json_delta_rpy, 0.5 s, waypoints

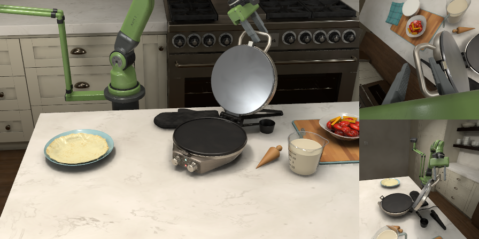R 252 487 1236, 22 55 -80, 73 -64 -24, 46. Camera 1797 90 1770, -88 7 -48, 8 100 0

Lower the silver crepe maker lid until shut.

{"arm": {"position": {"x": -0.1, "y": -0.1, "z": 0.1}, "rotation": {"roll": -0.2, "pitch": 0.6, "yaw": -0.2}, "grip": 0.07}}
